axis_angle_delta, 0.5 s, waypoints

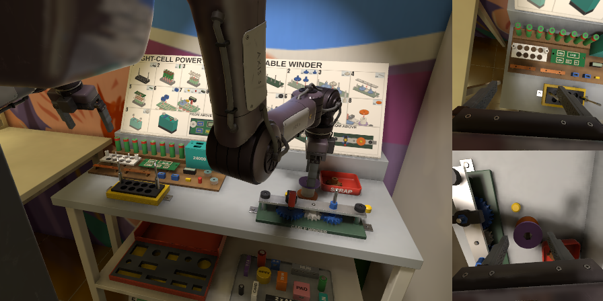R 454 -402 69, 0 0 -100, 100 -5 0, 70. L 409 218 184, 34 0 -94, 0 -100 0, 110. Base. Camera -238 -291 457, 89 16 -43, 19 -98 1

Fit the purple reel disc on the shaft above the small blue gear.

right position: 0.0 0.0 -2.0; rotation: -0.15 -0.18 -0.97 0.5
left position: 0.0 0.0 0.0
base: 0.0 0.0 0.0
